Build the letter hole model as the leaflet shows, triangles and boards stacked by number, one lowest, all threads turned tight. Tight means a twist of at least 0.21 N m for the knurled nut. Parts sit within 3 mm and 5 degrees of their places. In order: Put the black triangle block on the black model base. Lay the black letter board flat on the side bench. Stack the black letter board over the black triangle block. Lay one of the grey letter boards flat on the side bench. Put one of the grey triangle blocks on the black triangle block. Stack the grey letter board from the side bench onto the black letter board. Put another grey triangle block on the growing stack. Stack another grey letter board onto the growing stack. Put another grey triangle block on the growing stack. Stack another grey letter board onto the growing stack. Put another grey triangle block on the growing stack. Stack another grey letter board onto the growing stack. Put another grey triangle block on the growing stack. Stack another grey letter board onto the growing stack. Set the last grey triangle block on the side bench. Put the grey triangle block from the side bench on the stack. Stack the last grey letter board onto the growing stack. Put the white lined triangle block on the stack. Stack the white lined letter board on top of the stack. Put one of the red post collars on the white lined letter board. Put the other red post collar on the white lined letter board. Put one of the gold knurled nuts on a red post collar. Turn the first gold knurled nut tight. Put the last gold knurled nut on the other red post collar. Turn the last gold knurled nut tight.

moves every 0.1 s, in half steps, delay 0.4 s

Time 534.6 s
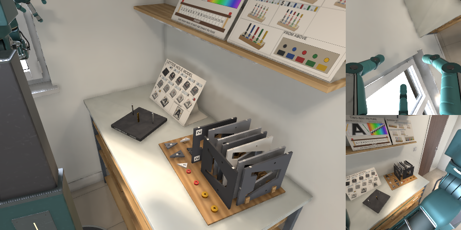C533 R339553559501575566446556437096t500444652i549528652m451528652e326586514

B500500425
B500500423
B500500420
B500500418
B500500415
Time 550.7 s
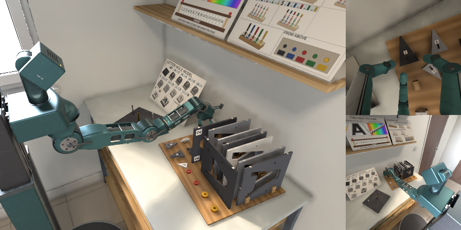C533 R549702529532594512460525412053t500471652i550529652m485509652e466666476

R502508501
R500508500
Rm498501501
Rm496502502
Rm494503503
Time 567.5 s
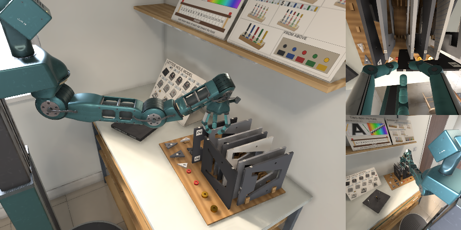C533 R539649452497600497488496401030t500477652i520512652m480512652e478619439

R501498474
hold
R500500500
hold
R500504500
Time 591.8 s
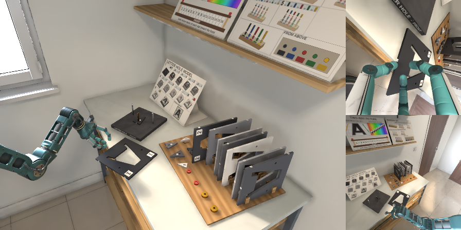C533 R409702498572570500554444438032t500476653i521512652m479512652e351678433

R489508502484502487500
R489508502485502486500
R489508502485500486500
R489508502484500485500
R490508501483500486500
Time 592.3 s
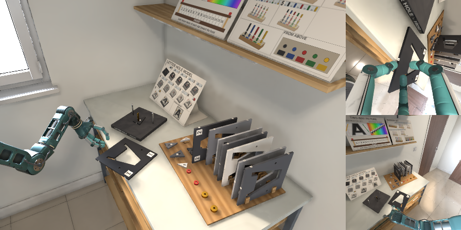C533 R406703499578561490546431444032t500476653i521512652m479512652e349677436

R491508499484500487500
R494506498491500492500
hold
hold
R501500498
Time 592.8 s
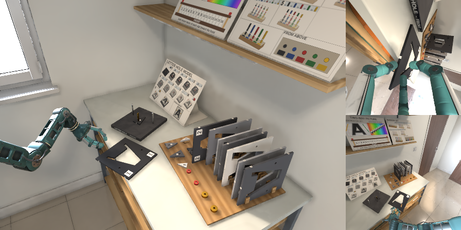C533 R403705499586546480534417456032t500476653i521512652m479512652e345675440

hold
hold
hold
R501502498
hold
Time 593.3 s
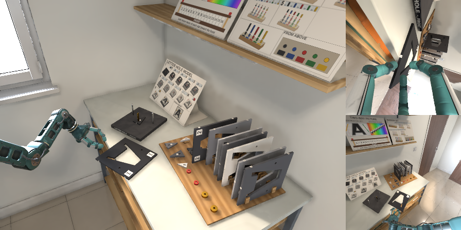C533 R403705499587544479532415458032t500476653i521512652m479512652e344675440

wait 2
R496504499493500493500
R491508499484498487500
R489510498481498485500
R488510497482496484500
R489510495482496484500
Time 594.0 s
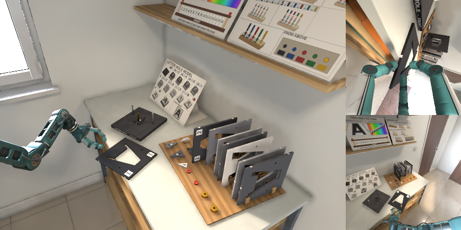C533 R403706499588543479532415458032t500476653i521512652m479512652e344675440

R490510493481496485500
R491510492481496485500
R488512490481494485500
R488514490479494484500
R489514488481494485500
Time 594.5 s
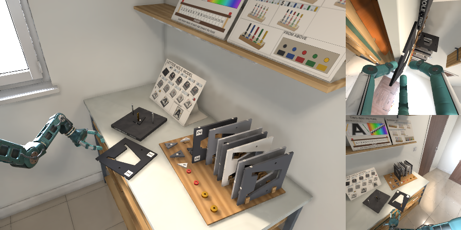C533 R401708498593527476521406473032t500476653i521512652m479512652e341674442

R490512489484496487500
R490512489486496488500
R493508493489496491500
R494508494492498495500
R498504496
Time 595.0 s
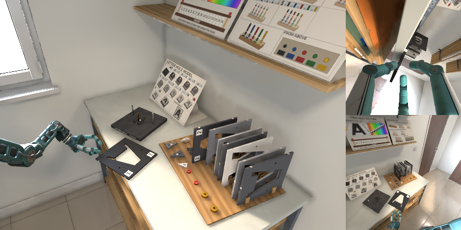C533 R398711495597509477507401491032t500476653i521512652m479512652e338674443

hold
hold
R529498493
R554498487500498500500
R555500486
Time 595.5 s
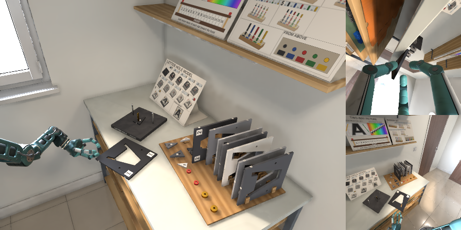C533 R396713494598500479500400500032t500476653i521512652m479512652e336674443

R542500491
R528500494
R519498496
R517500497
R515500495
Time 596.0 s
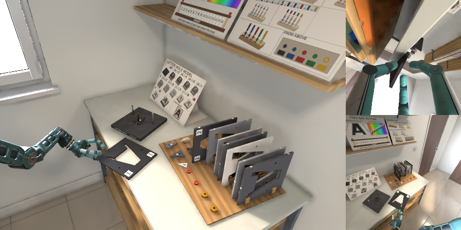C533 R405712492598500480500400500032t500476653i521512652m479512652e340675441

R509500497
hold
hold
hold
hold
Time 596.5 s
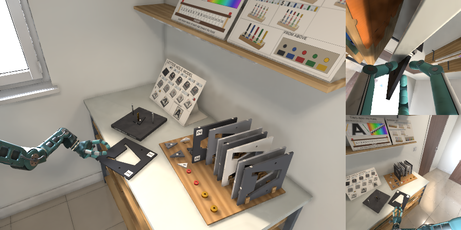C533 R411712490598500480500400500032t500476653i521512652m479512652e343676440

Rt500506500i496498500m504498500
hold
Rt500506500i496498500m504498500
Rt500506500i496498500m504498500
Rt500505500i496498500m504498500
Rt500506500i496498500m504498500
Rt500500499i496497500m504497500
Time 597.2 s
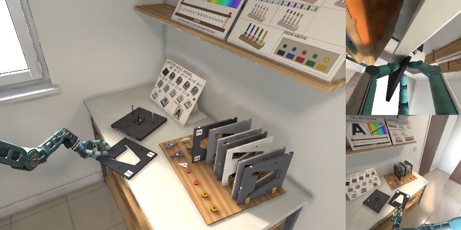C533 R411712490598500480500400500024t500481653i518510652m482511652e343676440

Ri495497500m504497500
Rt500499499i495497500m500500499
Ri495497500m498501500
Ri494497499
Ri494496499
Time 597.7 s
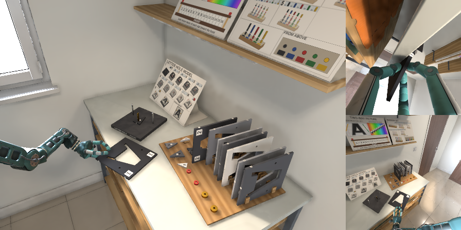C533 R411712490598500480500400500014t500485653i513508653m487508653e343676440

Rt500507497i491495494m507496496
Rt500520490i476486482m523487485
Rt500530480i465480466m534480471
Rt500533477i463479462m531482472
Rt500534476i465479463m528484474
R500502500i466480465m530483472
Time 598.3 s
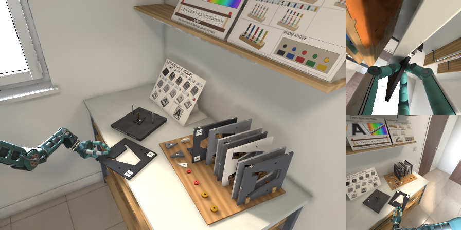C533 R411712490598500480500400500005t500485652i507504652m492504649e343676440

Rt500533477i466480465
Ri466480465
hold
R500496500
R500488500
R500468500
R500446500
R500448500
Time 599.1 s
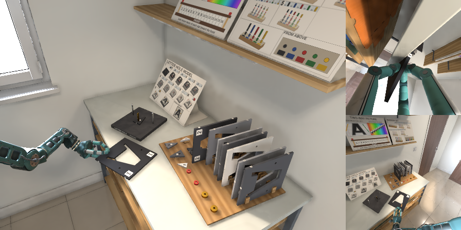C533 R411712490598500480500400500002t500485652i505503651m494503648e343676440

R500472500
Ri467480466
R500498500
hold
hold
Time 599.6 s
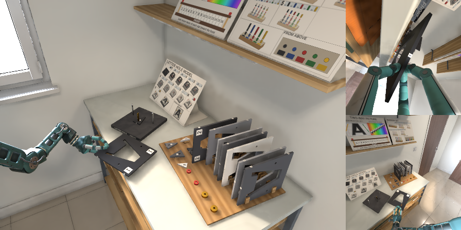C533 R411703490598501480501400500002t500485652i505503651m495503648e342677438

Ri467480467
Ri467480467
R500496500i467480467
R500494500499500497500i467480467m529483471
R500490500i467479467m529482471
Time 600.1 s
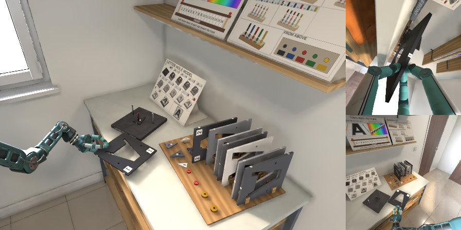C533 R411702490598501480501400500002t500485652i505503651m495503648e342677438

R500486500i467479467m529482471
R500484500i468479468m529482471
R500486500i468479468m529482471
R500486500i468479468m529482471
R500484500i468479468m529482471
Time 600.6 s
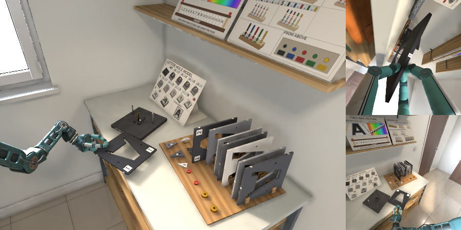C533 R411701490598500480500400500002t500485652i505503651m495503648e342677437

R500482500i468479468m529482471
R499482497i468479468m529482470
R499482497t500533476i468479468m529482470
R500482500i468479468m529481470
R500482500i468479468m529481470
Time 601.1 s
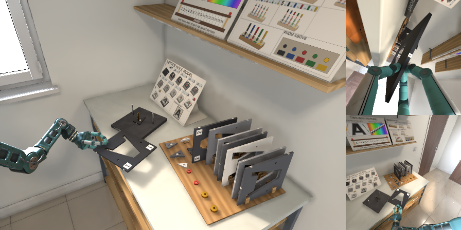C533 R411697491598500480500400500002t500485652i505503651m495503648e342677437

R500482500i468479469m529481470
R500482500i468479469m529481470
R500480500i469479469m529481470
R500480500i469479469m529481470
R500482500i469479469m529481470
